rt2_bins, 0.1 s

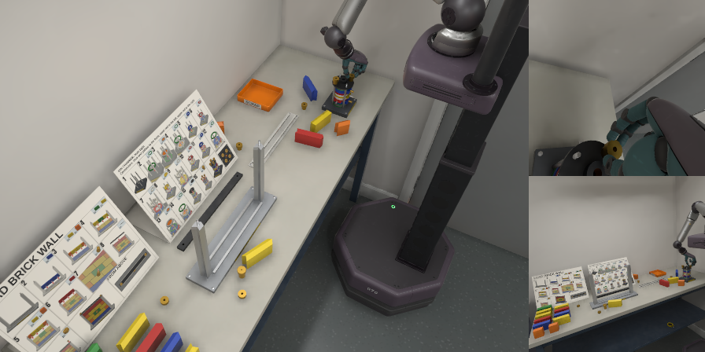R 387 -123 152, 0 0 -100, -52 -85 0, 16, tips 15 32 124, 23 62 125, 7 64 125, -10 41 61, -21 40 55. Base. Camera -60 1315 1258, 33 -56 -76, -86 -51 0

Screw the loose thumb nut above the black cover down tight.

0 128 128 128 128 128 109 254 129 129 128 128 128 128 128 128 128 128 128 128 128 128 128 128 128 128
